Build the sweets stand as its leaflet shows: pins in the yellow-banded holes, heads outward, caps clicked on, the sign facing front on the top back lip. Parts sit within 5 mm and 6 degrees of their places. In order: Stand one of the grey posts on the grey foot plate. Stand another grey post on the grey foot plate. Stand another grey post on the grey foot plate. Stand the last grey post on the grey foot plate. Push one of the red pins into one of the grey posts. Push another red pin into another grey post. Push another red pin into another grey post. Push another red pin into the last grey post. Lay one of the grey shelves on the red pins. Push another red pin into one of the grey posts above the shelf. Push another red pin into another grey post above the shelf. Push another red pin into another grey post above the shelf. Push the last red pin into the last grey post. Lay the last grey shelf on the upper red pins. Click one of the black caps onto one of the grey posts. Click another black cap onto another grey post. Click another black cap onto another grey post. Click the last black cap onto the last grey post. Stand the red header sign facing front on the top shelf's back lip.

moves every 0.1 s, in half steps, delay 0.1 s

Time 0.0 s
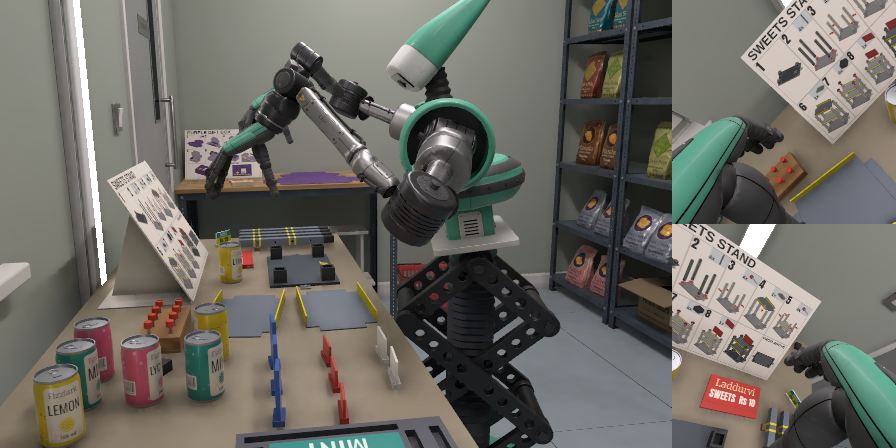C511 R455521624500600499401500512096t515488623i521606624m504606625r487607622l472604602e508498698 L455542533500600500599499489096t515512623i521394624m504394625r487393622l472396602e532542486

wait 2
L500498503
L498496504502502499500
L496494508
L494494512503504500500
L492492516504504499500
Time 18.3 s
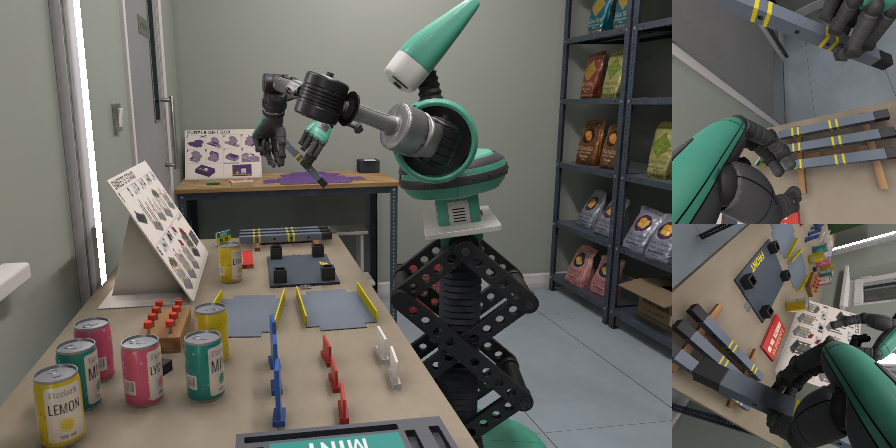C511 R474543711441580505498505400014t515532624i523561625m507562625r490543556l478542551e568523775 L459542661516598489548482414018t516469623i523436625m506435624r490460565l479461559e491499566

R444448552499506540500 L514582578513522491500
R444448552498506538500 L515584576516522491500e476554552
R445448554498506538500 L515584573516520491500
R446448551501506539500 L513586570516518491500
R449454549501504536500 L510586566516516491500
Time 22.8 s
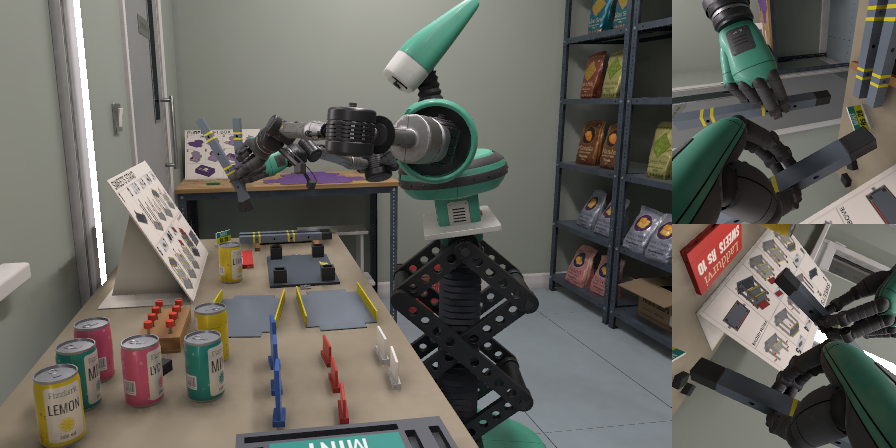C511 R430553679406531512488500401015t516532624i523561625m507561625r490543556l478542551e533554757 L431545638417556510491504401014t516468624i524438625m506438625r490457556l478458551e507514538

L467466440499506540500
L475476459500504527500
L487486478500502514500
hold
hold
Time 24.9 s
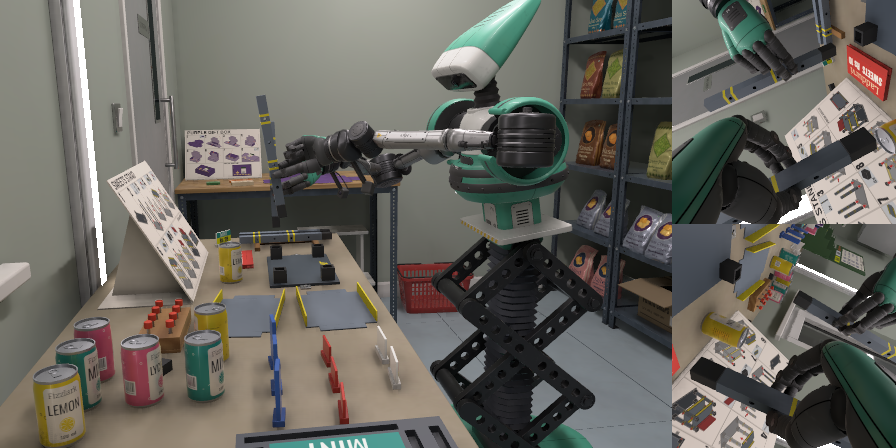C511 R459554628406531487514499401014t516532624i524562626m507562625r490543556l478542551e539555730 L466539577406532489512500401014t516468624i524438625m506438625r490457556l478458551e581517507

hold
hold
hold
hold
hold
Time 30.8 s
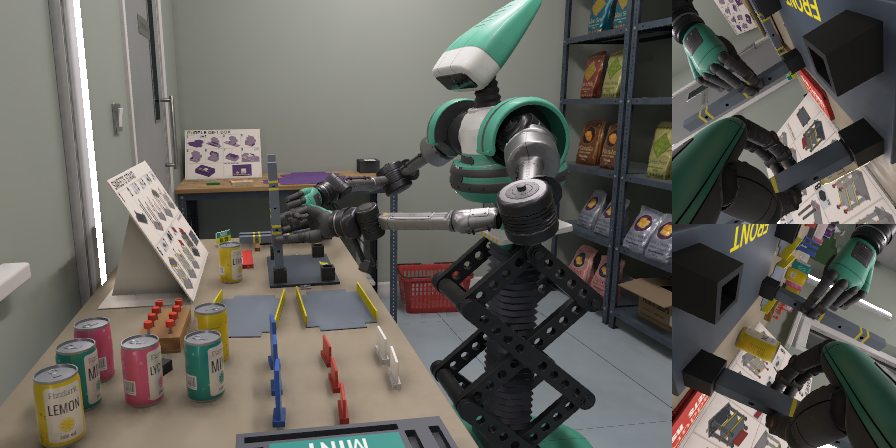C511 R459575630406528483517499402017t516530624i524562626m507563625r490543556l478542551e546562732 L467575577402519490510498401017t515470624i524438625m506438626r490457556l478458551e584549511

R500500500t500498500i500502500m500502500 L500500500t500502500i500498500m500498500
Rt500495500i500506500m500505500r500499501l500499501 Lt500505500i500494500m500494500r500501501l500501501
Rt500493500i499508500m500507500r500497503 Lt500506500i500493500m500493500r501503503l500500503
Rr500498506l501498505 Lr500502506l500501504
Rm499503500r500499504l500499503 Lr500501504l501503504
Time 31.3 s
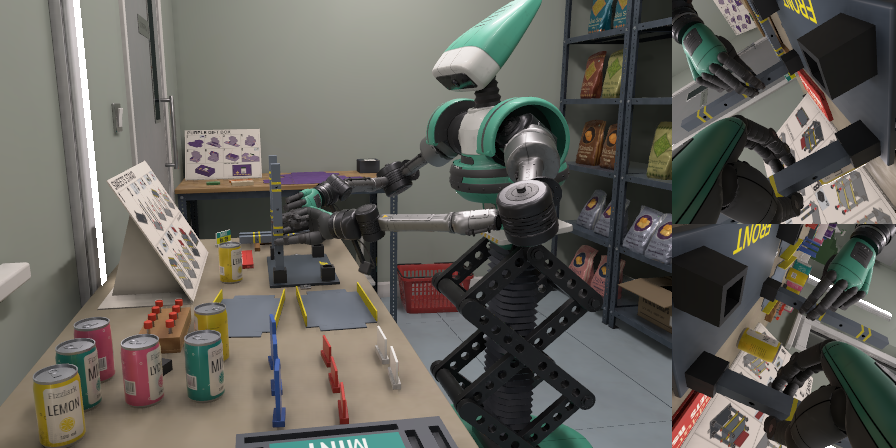C511 R459576630406528483517499402028t516525624i524569626m507568625r490541557l478541552e546562731 L467576577402519490510498401028t515475625i523431625m506431625r490459557l478459552e584549511

Rr500500503l501499506 Lr500500503l501502504
Rr500500502 Lr500500502l501501503
Rr500500502l501499504 Lr500500502
Rr500500502 Lr500500502l500500502
R517494503r500500502l500500501 L516496501r500500502
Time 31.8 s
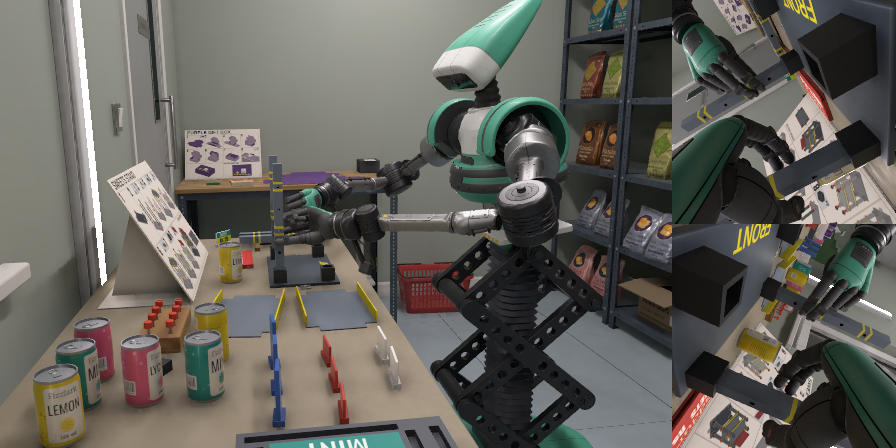C511 R459576630406528483517499402034t515522624i523572626m506571625r490540563l479539559e546562731 L467576577402519490510498401033t515477624i524429625m506429626r490460563l479461558e584549511

R540486508t500501500i500498500m500499500r500500502 L535492504r500500502
R562480515502502496500t500503500 L552490507
R570478522505504489500t500509498i500496499m500496499r500500499l500500499 L557488508
R546486526511506477500t499502500i500498500m500498500r500500501l501500500 L552490504
R509498530519510462500t500506499i500496499m500497499r500501500l500500499 L542492504
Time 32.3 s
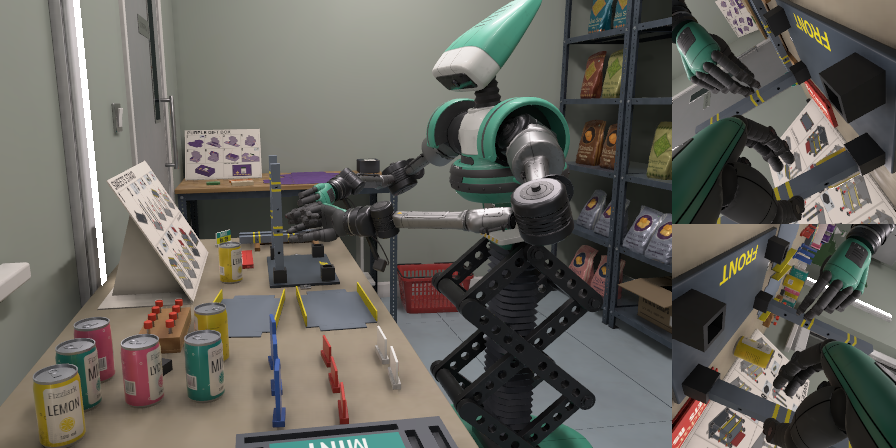C511 R470572633406532485516500401029t516526624i523569625m506570625r490540565l479539560e551561737 L476574578402519490510499401033t515477624i524429625m506429626r490460566l478461559e592548509

R487508534522510452500t500497501i500501501m500501501r500500501l501500500 L524496503
R483512534524510451500i500501500m500500501l500500501
R485514538524510451500l500500501
R491514539523508449500 L500498500
R494516543523508449500
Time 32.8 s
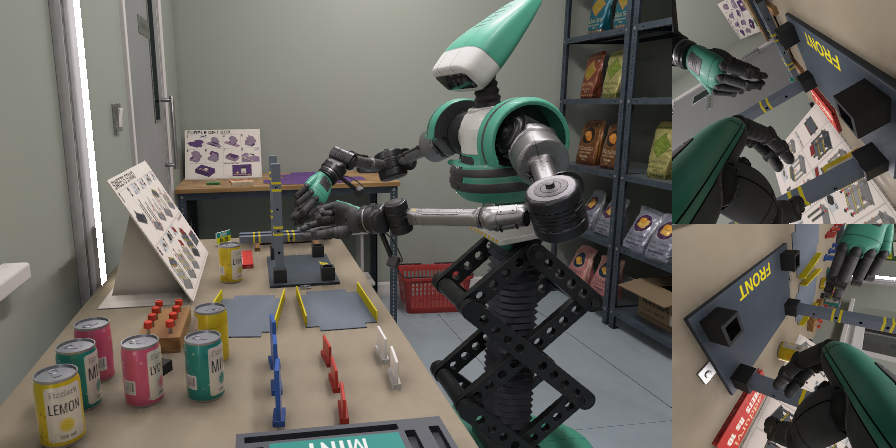C511 R470575642425566502509513401028t515526624i523568625m506568626r490540566l479539560e542550737 L482573579402519490510499401033t515477624i524429625m506429626r490460566l478461559e596547508

R497516544522506448500
R496516547519506447500
R498514548517506448500
R497510551514506448500
R498508553511506446500
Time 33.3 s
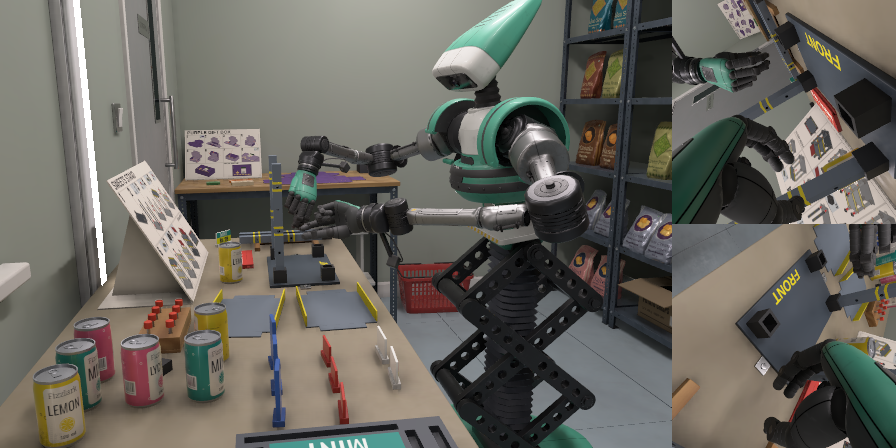C511 R471581655464591519513525404028t515525624i523569625m506568626r490540566l479539560e534546730 L482573579402519490510499401033t515477624i524429625m506429626r490460566l478461559e596547508

R495504555505508445500
R493502556498508445500
R489500557487508450500
R486502556480510458500
R486504549480510468500
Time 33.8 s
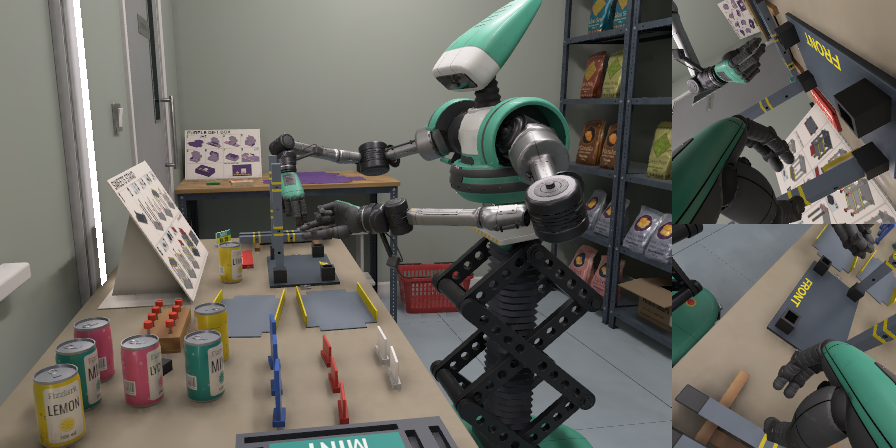C511 R471582669512597519519517403028t515525624i523569625m506568626r490540566l479539560e528544723 L482573579402519490510499401033t515477624i524429625m506429626r490460566l478461559e596547508

R490506537481508477500
R492504520488504487500
hold
hold
hold
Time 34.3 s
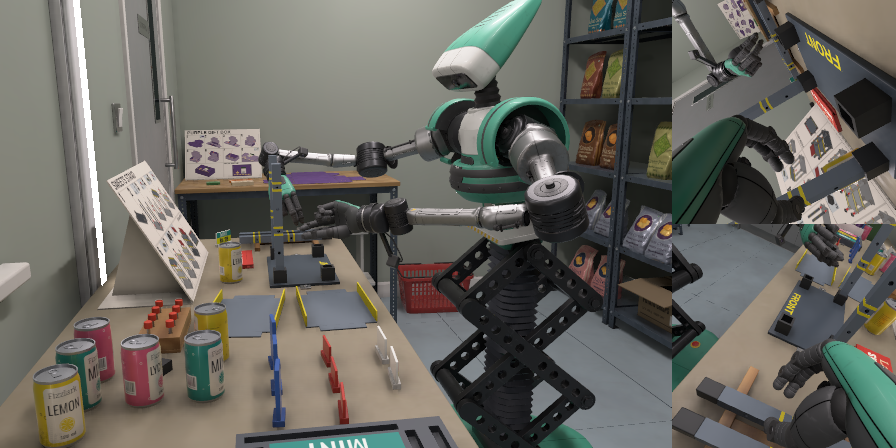C511 R470583677531595504515500401028t515525624i523569625m506568626r490540566l479539560e527545720 L482573579402519490510499401033t515477624i524429625m506429626r490460566l478461559e596547508

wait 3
R498500501
hold
hold
R504522499
R507544500
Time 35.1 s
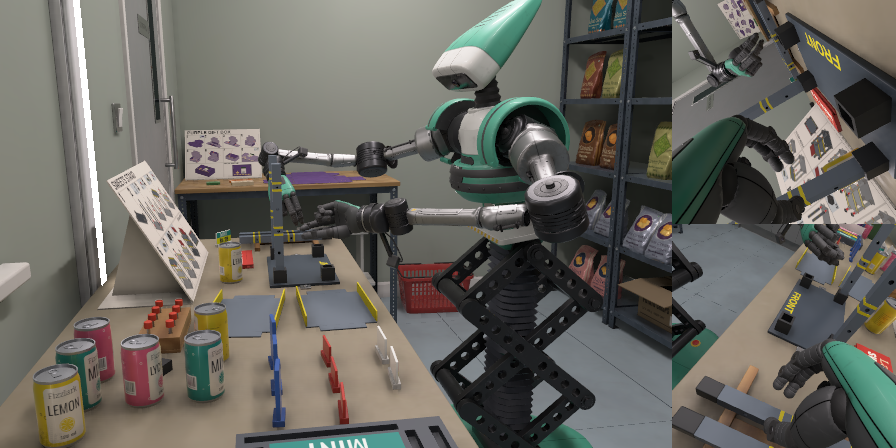C511 R469583677530595505515500401028t515525624i523569625m506568626r490540566l479539560e527545720 L482573579402519490510499401033t515477624i524429625m506429626r490460566l478461559e596547508

R507550500
R502540499t500503500i500498500m500496499
R502532499t500506500i500496500m500494499
R500524500i500496500
R500514500t500505500i500496500m500496500
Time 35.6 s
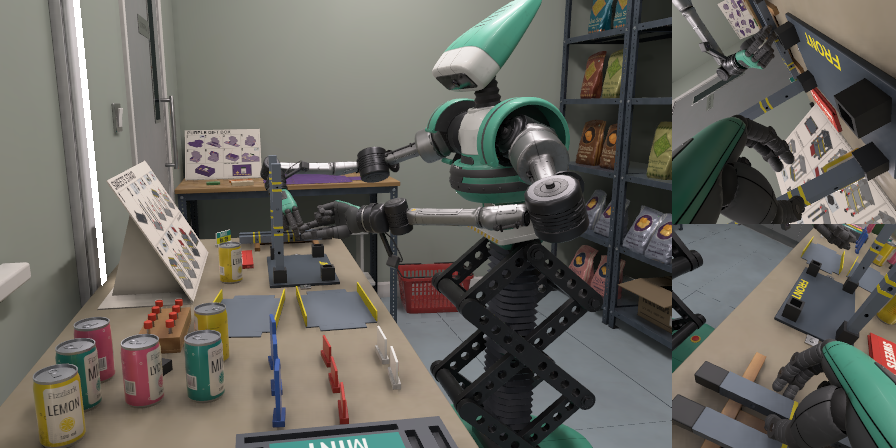C511 R470594677530595505515500401020t515529625i523566625m506564625r490540566l479539560e528549719 L482573579402519490510499401033t515477624i524429625m506429626r490460566l478461559e596547508

R500504500t499500500i500496500m500501500
Ri500496500
Rt500502499i501500500m500499500
Rt501510497i500498499m500495499r500500499l500500499
Rt502518495i499494498m500492498r500500497l500500497
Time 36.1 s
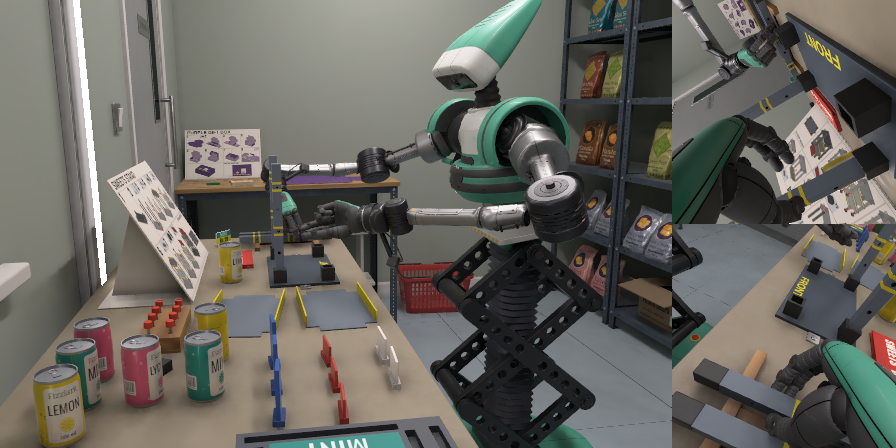C511 R470595677530595505515500401018t515530624i524563625m506563625r490540566l479539560e528549719 L482573579402519490510499401033t515477624i524429625m506429626r490460566l478461559e596547508

R500496500t502522493i498490497m500490496l501500497
R500484500r500500497
R500470500i498489496m499489495r500500497l501501497
R500456500r500500497
R501450502r500500497l500500498
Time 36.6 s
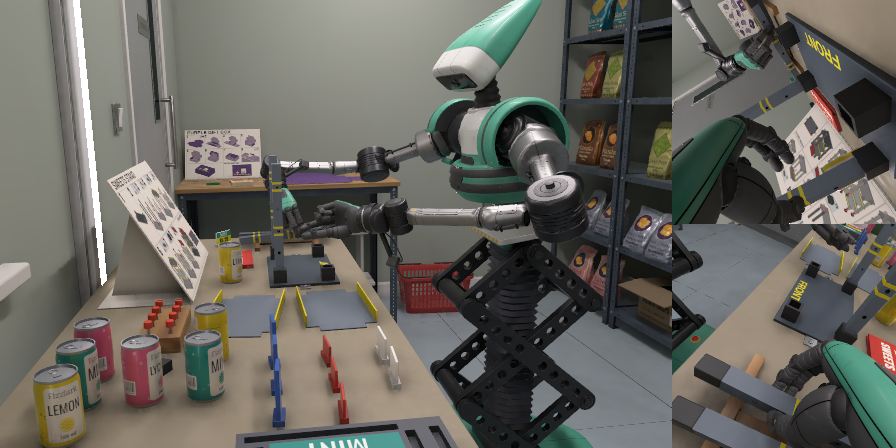C511 R470591677530595505515500401015t515533624i524562625m506562625r490540561l479540555e528548719 L482573579402519490510499401033t515477624i524429625m506429626r490460566l478461559e596547508

R501454502r500500497l500500498
R502464499
R502480499i499490497r500501498l500501498
R500492500
hold
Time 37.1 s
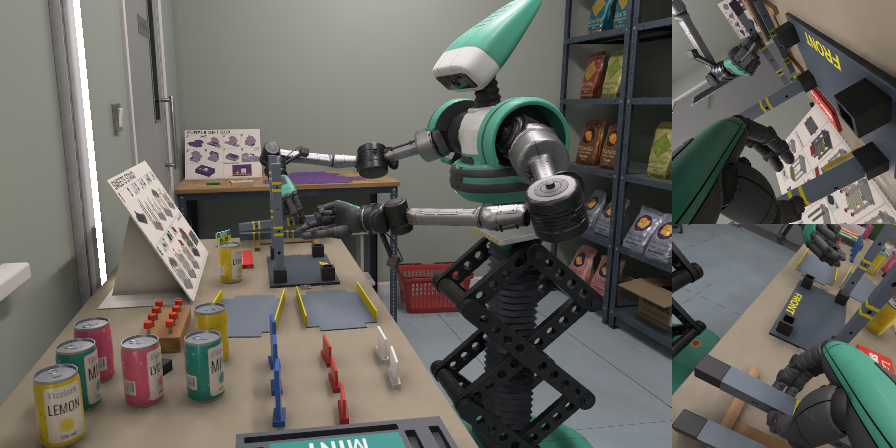C511 R471583677530595505515500401015t515533624i524562625m506562625r491540558l479540552e527546721 L482573579402519490510499401033t515477624i524429625m506429626r490460566l478461559e596547508

Rr499501499l500501499
hold
B500493494
Rr500502499 B499481484
B499467472
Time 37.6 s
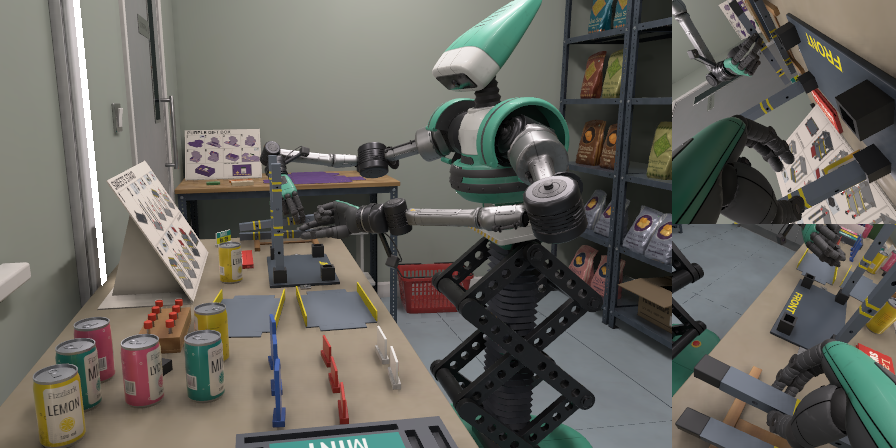C511 R471582679531595505514501401015t515533624i524562625m506562625r490542556l478542551e528546722 L481573581402519491509499400033t515477624i524429625m506429626r490460566l478461559e596547509

B498457463
B497449456
R501500504498502501500 B496445452
Re502494506 B497445452
B497449455
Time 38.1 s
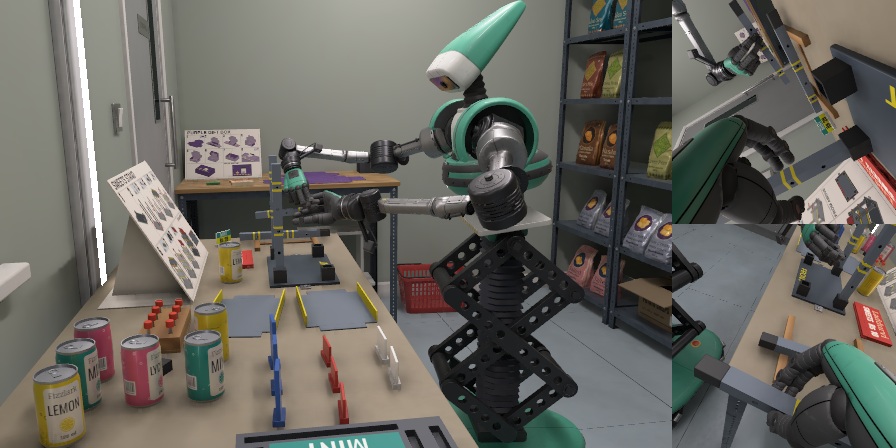C511 R478583725531595499498500400015t515533624i524562625m506562625r490543556l478542551e539546755 L474573626402519505494499400033t515477624i524429625m506429626r490460566l478461559e577547535

B498457462
B498467471
B499480482
hold
hold
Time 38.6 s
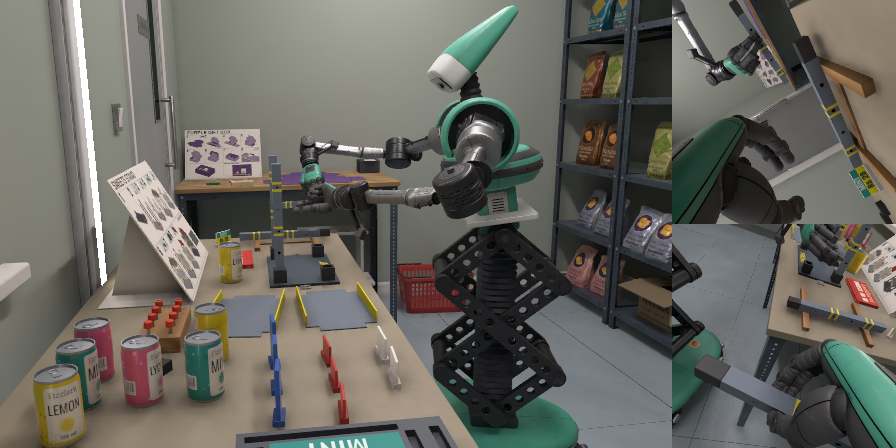C511 R488583757530595495487499401015t515533624i524562625m506562625r490543556l478542551e554545784 L473573660403519516484498401033t515477624i524429625m506429626r490460566l478461559e564547560

hold
hold
hold
hold
hold
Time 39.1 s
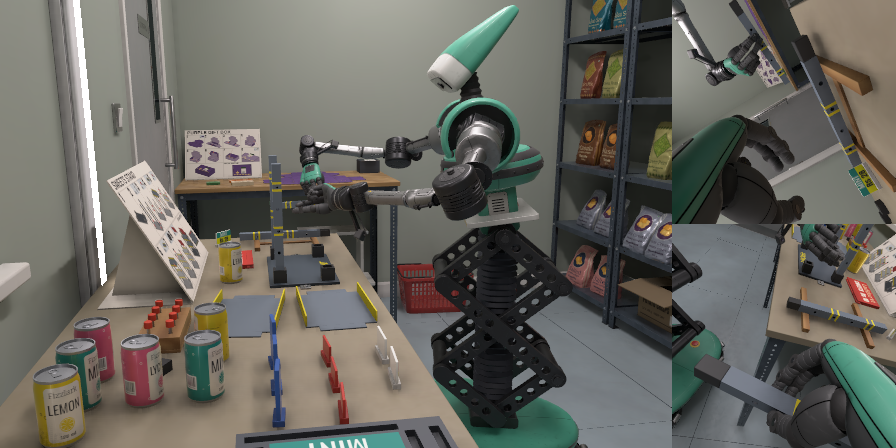C511 R487583756530595496487500401015t515533624i524562625m506562625r490543556l478542551e554545783 L473573658403519516484498401033t515477624i524429625m506429626r490460566l478461559e564547560

hold
hold
hold
L514498512501498484500t500499500i500501500m500502500
L526500523500496468500t500497500
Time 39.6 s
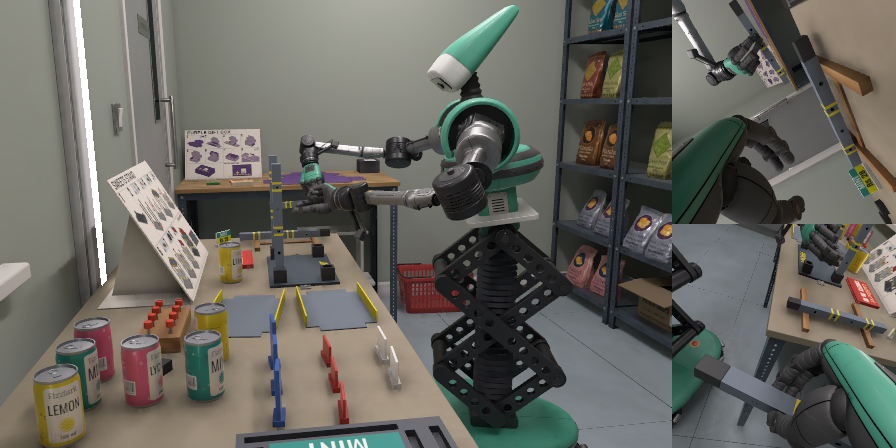C511 R487583756530595496487500401015t515533624i524562625m506562625r490543556l478542551e554545784 L473573658403520516484499401033t515477624i524429625m506429626r490460566l478461559e564547560

L534500530499492457500t501490498i500505499m500505498r500499499l501500499
L539504534501492450500t500498500i500501500m500502500r500500501l501500500
L541504537502494447500t500501500i500501500r500500501
L540504535499494447500m500499501
L533504536499492447500m500499500
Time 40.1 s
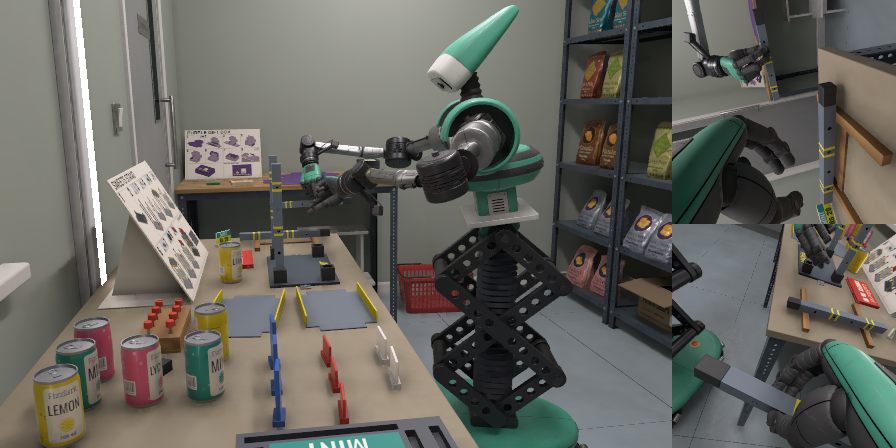C511 R487583756530595496487500401015t515533624i524562625m506562625r490543556l478542551e554545784 L483575667418557510491504401026t515473624i524432625m506432625r490460566l479461559e555539561

L523506535502492447500
L512506533502492447500
L500506532502494447500
L488504531502494447500
L478506528500492448500
